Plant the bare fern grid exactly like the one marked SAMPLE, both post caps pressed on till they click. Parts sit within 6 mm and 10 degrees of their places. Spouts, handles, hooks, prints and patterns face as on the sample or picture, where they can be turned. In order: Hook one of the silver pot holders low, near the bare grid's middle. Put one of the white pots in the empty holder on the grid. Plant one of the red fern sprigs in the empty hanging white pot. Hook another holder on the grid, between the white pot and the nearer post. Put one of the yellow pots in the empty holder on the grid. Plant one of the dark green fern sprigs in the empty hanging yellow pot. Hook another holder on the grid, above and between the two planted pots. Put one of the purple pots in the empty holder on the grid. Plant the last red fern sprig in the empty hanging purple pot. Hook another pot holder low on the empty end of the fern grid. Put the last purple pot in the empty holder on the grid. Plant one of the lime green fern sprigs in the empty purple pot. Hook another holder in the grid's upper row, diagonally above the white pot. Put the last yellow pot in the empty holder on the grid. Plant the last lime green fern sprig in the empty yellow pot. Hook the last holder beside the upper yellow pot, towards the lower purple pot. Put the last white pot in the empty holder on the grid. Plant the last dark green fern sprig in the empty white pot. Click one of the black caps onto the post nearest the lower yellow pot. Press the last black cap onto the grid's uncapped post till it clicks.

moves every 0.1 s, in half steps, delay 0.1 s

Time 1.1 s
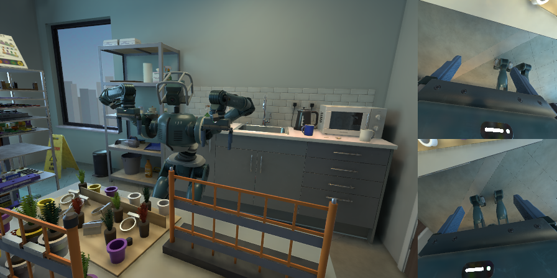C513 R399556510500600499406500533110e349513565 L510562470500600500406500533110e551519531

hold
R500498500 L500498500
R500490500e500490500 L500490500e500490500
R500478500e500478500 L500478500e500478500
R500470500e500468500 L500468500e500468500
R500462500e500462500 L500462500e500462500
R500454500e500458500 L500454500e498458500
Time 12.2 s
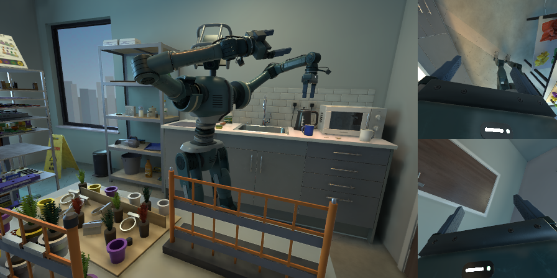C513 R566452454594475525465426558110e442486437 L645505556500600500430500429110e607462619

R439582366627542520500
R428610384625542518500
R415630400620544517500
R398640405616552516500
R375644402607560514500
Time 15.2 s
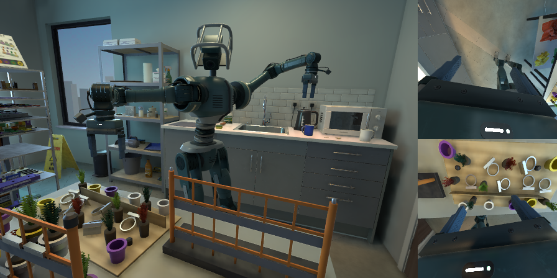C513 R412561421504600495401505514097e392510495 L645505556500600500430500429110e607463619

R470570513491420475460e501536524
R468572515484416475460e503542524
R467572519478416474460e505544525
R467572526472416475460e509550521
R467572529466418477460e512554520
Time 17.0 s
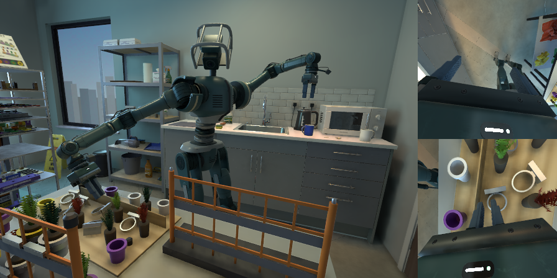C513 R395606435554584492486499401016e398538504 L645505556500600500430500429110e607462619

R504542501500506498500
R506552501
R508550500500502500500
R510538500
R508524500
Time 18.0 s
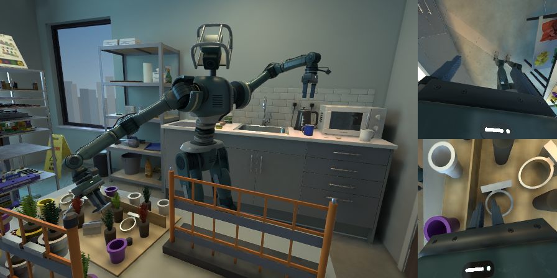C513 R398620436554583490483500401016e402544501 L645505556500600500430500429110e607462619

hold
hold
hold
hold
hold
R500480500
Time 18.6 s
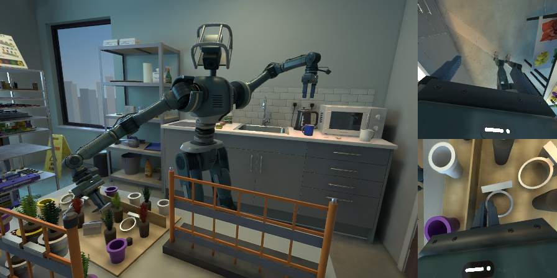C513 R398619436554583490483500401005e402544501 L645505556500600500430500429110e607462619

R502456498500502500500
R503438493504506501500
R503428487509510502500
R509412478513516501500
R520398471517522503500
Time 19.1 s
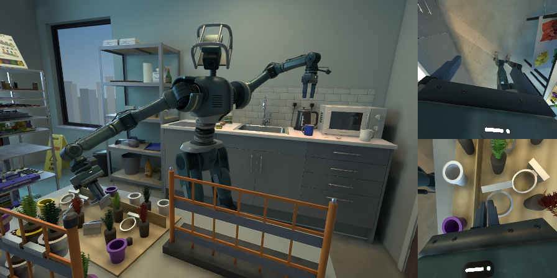C513 R398604433552585491477503403005e398536505 L645505556500600500430500429110e607462619

R538398469520528506500
R556406467520534508500
R579428469518538508500
R598450471516540509500
R609470473515540511500e495482478
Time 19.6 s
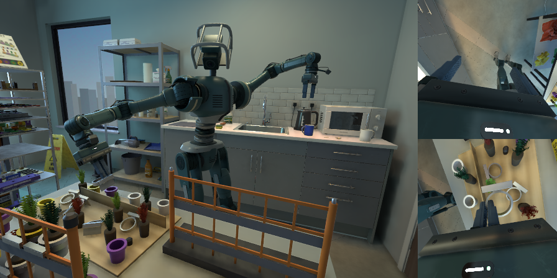C513 R411581425544589491452516414005e394526505 L645505556500600500430500429110e607462619

R613484476515538511500e499486465
R616494479512538510500e502486453
R617500483510540508500e506484441
R617506483508540509500e511484428
R615510482508540509500e520480412
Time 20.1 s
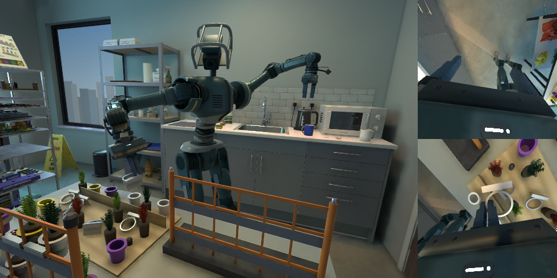C513 R442577419531594488422518439005e394521494 L645505556500600500430500429110e607463619

R615516482506540509500e532478399
R612520480506542509500e546472388
R609522475504542509500e563452376
R608528471504542509500e585442371
R607534467502540508500e605452379
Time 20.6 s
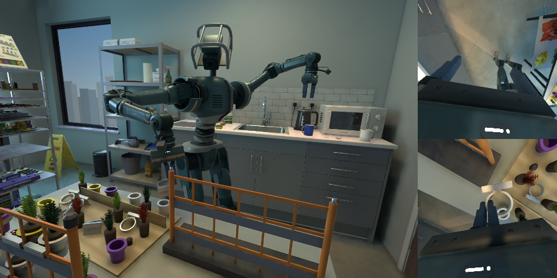C513 R474582413517597484404512474005e405512464 L645505556500600500430500429110e607462619

R606534459500540508500e620464390
R602534452500540508500e632480408 Le500502500
R598534444497538507500e637494426
R595536439495536507500e639502444
R592534433495536507500e641510460
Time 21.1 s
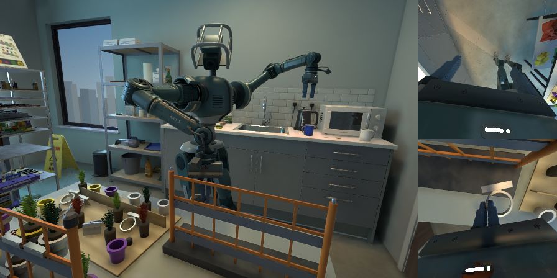C513 R505592399501598481401504514005e447504433 L645505556500600500430500429110e607463619

R583532431495532507500
R570530434493528506500
R548524447495520503500
R528516459497514503500
R509508476
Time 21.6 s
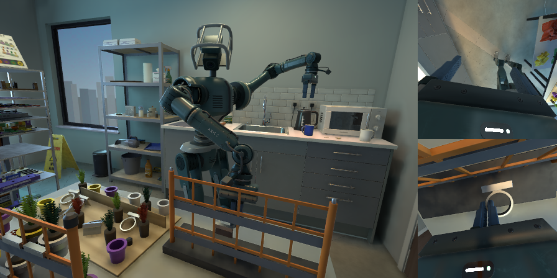C513 R523600384491597478407500537005e472511431 L645505556500600500430500429110e607463619

R500502492
hold
hold
hold
hold
hold
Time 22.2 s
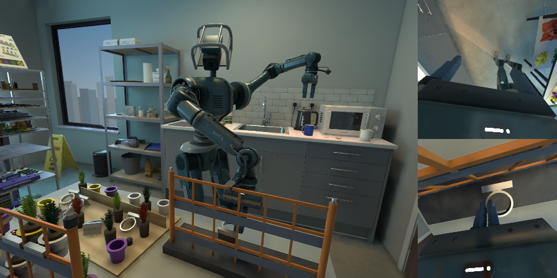C513 R525601381490597478408499540005e476513431 L645505556500600500430500429110e607463619

R495498485498496498500
R490498472496492499500
R490502473498494498500
R492506481
R496508491
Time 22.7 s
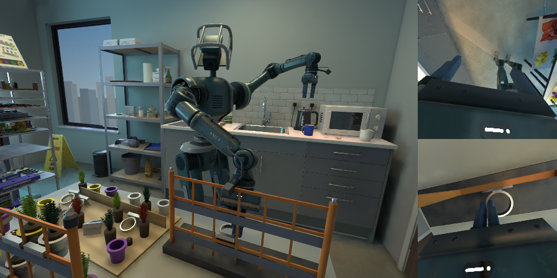C513 R522602376492597476407501536005e476514431 L645505556500600500430500429110e607463619

R499508496
R499512496
R500516498
R498514498
R500508498
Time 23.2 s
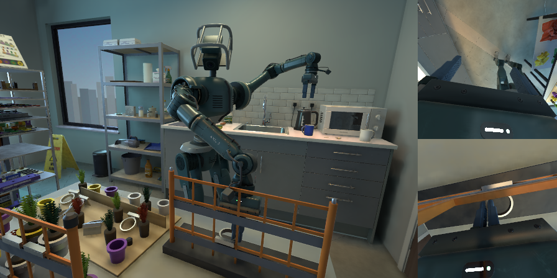C513 R523605376492597476407501536005e477516432 L645505556500600500430500429110e607463619

R500504498
hold
R498502498
hold
R498502498498500500511
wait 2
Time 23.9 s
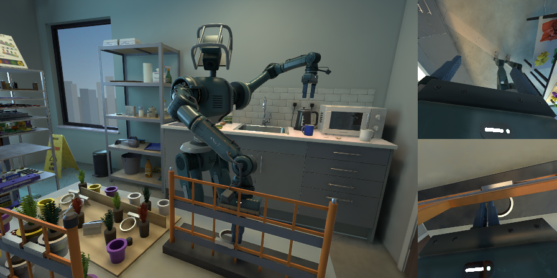C513 R522605375492597475407501537013e477517432 L645505556500600500430500429110e607463619

hold
hold
hold
R501480506502500500540
R503462512502500500540e487470495
R492456520500502500540e472460494
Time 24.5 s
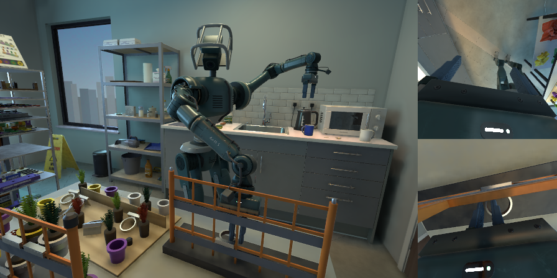C513 R523603376492597476407501536026e475513431 L645505556500600500430500429110e607463619

R476460532500504500534
R452468551502506502500
R431472568502510500500
R414482578502512500500
R409490581502512500500
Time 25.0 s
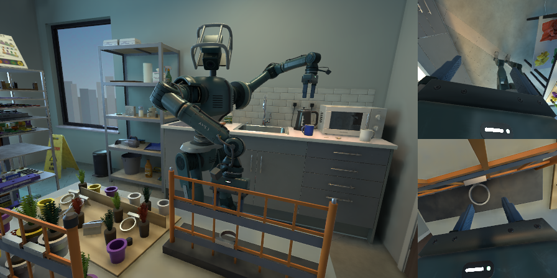C513 R513594387491597476409501541064e459505431 L645505556500600500430500429110e607463619

R407494581502512502500
R405498580502514502500
R403502580502514502500
R403504582502512500500
R405508582502512500500
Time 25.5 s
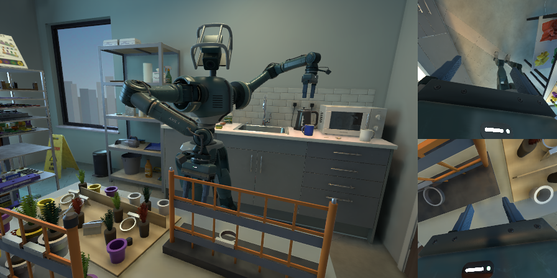C513 R487592409488597479414501552064e430506441 L645505556500600500430500429110e607463619

R406512577502512502500
R413518572502512502500
R424524563502510502500
R445530547502508502500
R467530528e490490510
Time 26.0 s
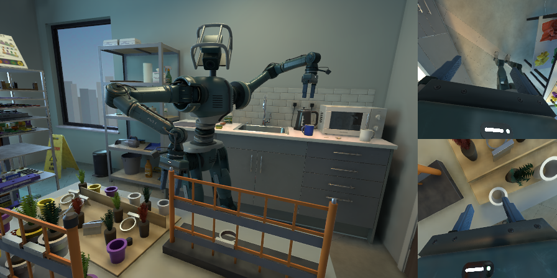C513 R461597431486597482421500561064e406507462 L645505556500600500430500429110e607463619

R486518511
R496506501
hold
hold
hold
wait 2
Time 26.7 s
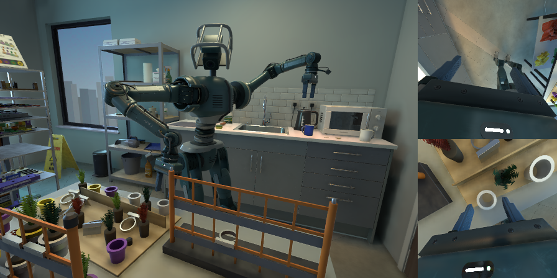C513 R458601433485597482421499562064e406506462 L645505556500600500430500429110e607463619

R502518498500500498500
R501534494
R501538494500500498500
R501534496
R500528500
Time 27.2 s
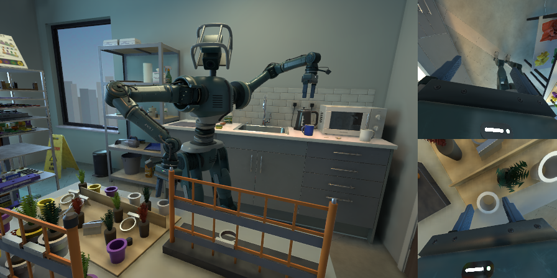C513 R459607432486597482421500562064e409507458 L645505556500600500430500429110e607463619

R500518500
R498510500
hold
hold
hold
R500500500500500500485
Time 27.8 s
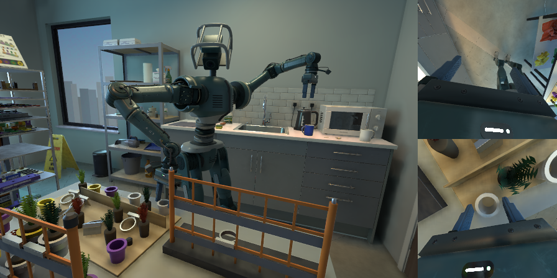C513 R458611432487597482421501562064e412507455 L645505556500600500430500429110e607463619

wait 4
R500500500500500500495
hold
hold
R500478500
R503456497e481490518
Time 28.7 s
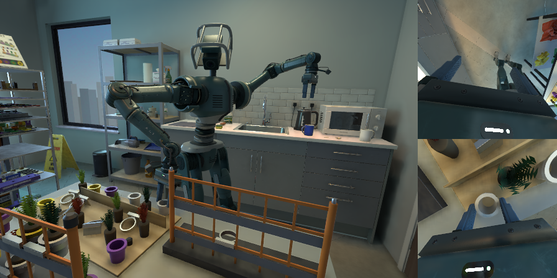C513 R459611432487597482421501562053e412507455 L645505556500600500430500429110e607463619

R516448488500498500500
R532448477498496500500
R557452459498494500500
R576458445500492500500
R584466435498490502500
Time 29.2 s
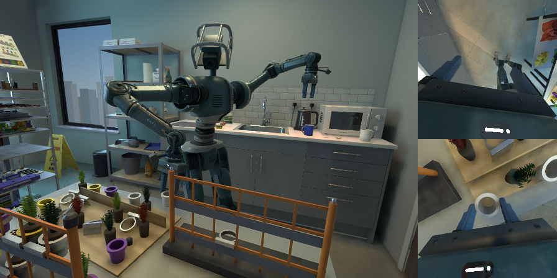C513 R468597426487597481419501559053e414506453 L645505556500600500430500429110e607462619

R587470430498488500500
R589474430498488500500
R589478430498488500500
R589482428498488500500
R588484426498490500500
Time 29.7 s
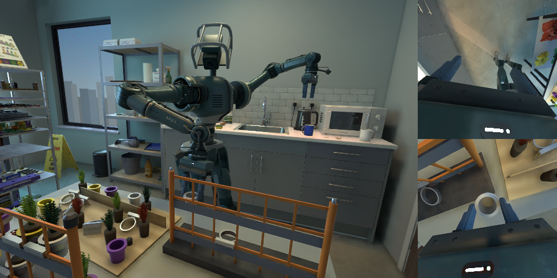C513 R490590408488597479414501551053e430508441 L645505556500600500430500429110e607462619

R586488424496490501500
R582490423496488501500e588502473
R572496425498488500500e586502480
R560504428498490500500e579504487
R536510441
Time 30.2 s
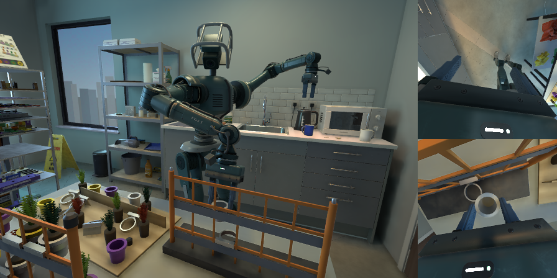C513 R514587386490597476409500541053e459509431 L645505556500600500430500429110e608462619

R515512456498498500500
R503510477498498498500
hold
hold
hold
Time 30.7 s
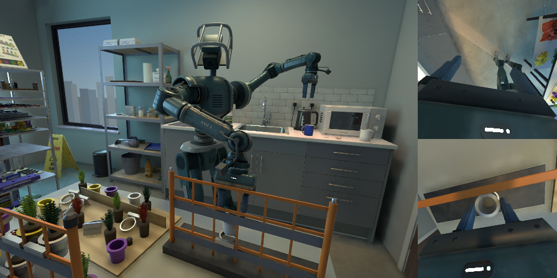C513 R518589378490596475408501539053e464511431 L645505556500600500430500429110e607462619

hold
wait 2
R496514501
R495530503500502502500
R497538503
R498538500
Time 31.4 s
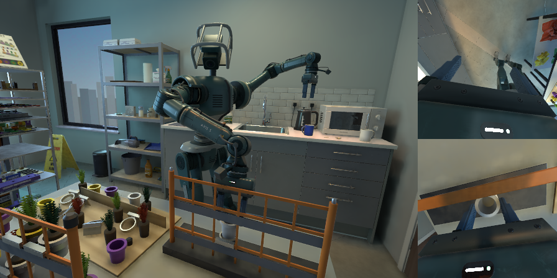C513 R517594378489596475408500540053e465513431 L645505556500600500430500429110e607462619

R500536498
R500534500
R500526500
R500518500
hold
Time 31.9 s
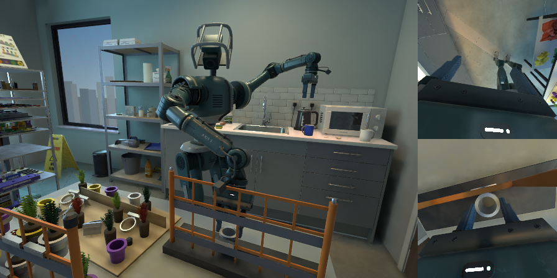C513 R517602378489596475408500540053e468517432 L645505556500600500430500429110e608462619

R500502500
hold
hold
R500500500500500500512
hold
hold
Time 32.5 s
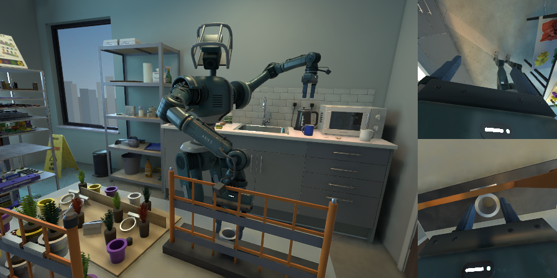C513 R517602378489596475408500540059e468518432 L645505556500600500430500429110e608462619

hold
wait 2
R500488500500500500485
R500474500
R495468505
R488468513
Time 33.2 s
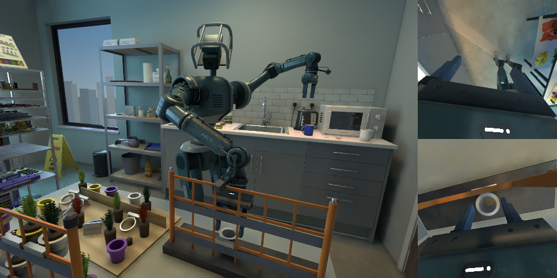C513 R517600378490596475408500540054e467516431 L645505556500600500430500429110e608462619

R472466522496498501500
R452466535493498504500e433466504
R428466546491498504500
R411468554491498506500
R399476552491500506500
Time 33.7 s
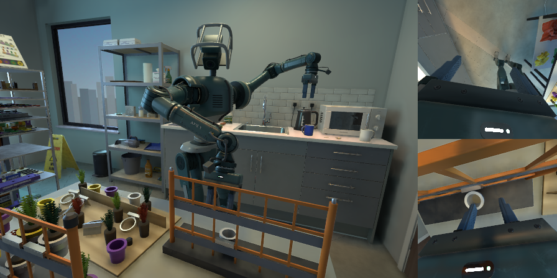C513 R507590386488595470408501538050e451509433 L645505556500600500430500429110e607463619

R394480547489500506500
R388486540489498506500
R386490533491498504500
R388494522491500504500
R394498510491502504500
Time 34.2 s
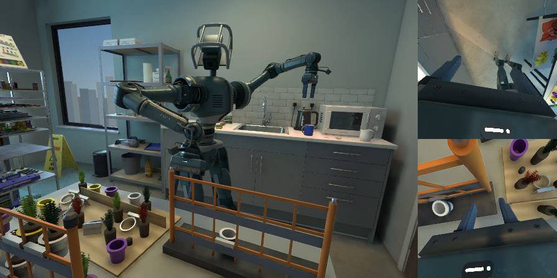C513 R474585399484590459407500537050e417506450 L645505556500600500430500429110e607463619

R398506499491502504500
R404514492491502504500e454498555
R431522492493502504500e475500534
R460526494496502501500e492500512
R483518496e500500502
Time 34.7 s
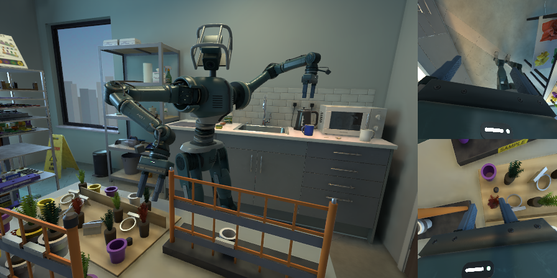C513 R450588398481586453408500538050e406505462 L645505556500600500430500429110e607463619

R496506499e502502502
Re500502500
R500500500
hold
hold
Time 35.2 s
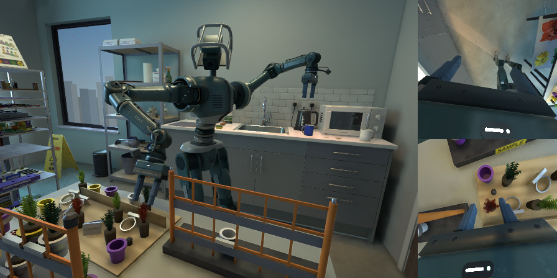C513 R449590398481586453408501539050e406506462 L645505556500600500430500429110e607463619

hold
R500520500
R498542500498502502500
R496560501
R498566502498502502500
R498560502
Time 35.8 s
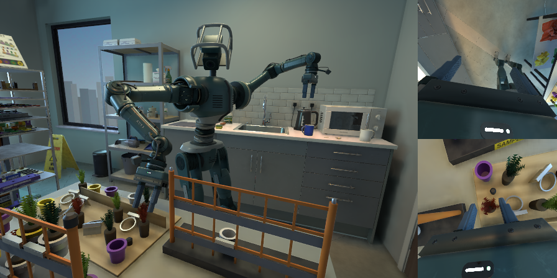C513 R448600398479585452408500540050e412507455 L645505556500600500430500429110e607463619

R500550502
R500536502
R498522500
R500510500
hold
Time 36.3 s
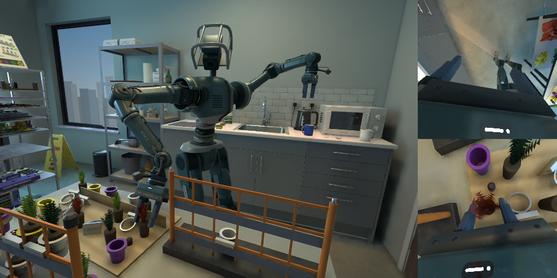C513 R448610398478585452408499540050e416509450 L645505556500600500430500429110e607463619

hold
hold
R500500500500500500482
hold
hold
hold
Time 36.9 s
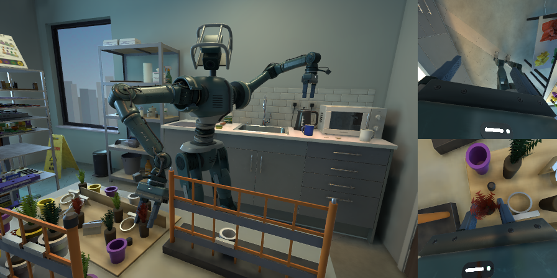C513 R448611398478585452408499540034e417509450 L645505556500600500430500429110e607463619

hold
hold
R500500500500500500497
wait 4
R500478500
R502456500
R521444504
R544442507
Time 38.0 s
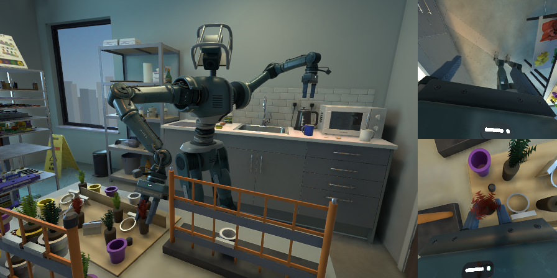C513 R449604398478585452408499540034e413507454 L645505556500600500430500429110e607463619

R575446508500498500500
R602452509
R617460502
R621466492498500500500
R618470479
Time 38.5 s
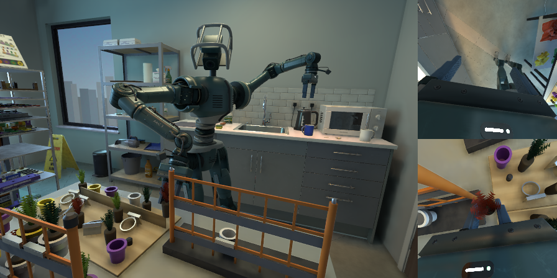C513 R474591400479585451408500539034e425509444 L645505556500600500430500429110e607463619

R616474467498500500500e597502447
R616478457e603500453
R612484449498498500500e608498460
R602492443
R587496440
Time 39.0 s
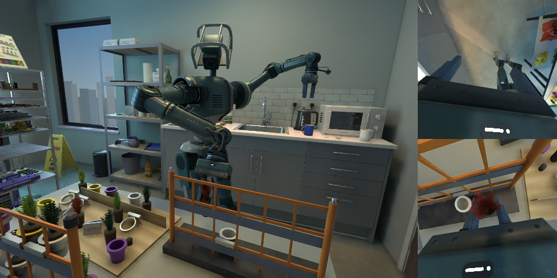C513 R503585390479584450408500539034e448509433 L645505556500600500430500429110e607463619

R558506447
R526514458
R507512476498500498500
hold
hold
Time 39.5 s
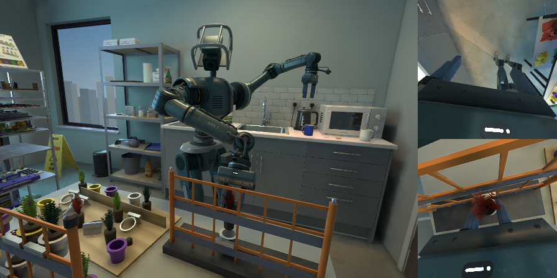C513 R517586378479584450408500539034e464512431 L645505556500600500430500429110e607463619

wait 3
R500500500
hold
hold
R502514498500500502500
R501528496
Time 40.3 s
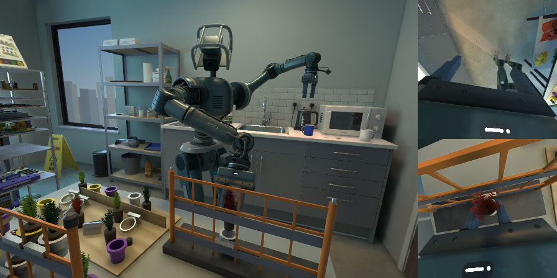C513 R517587378479584449408501539034e463512431 L645505556500600500430500429110e607463619

R500534498500500502500
R498534498
R500534500
R500530500
R500522500
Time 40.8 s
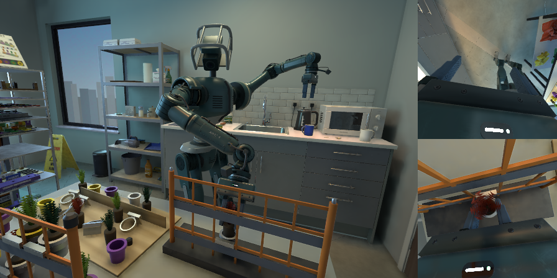C513 R517596377478584450408499539034e467516431 L645505556500600500430500429110e607463619

R500516500
R500508500
hold
hold
R500500500500500500516
hold
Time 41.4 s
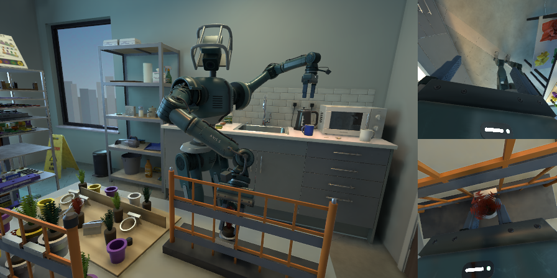C513 R517599377478584450408499539034e468518431 L645505556500600500430500429110e607463619

hold
hold
hold
hold
hold
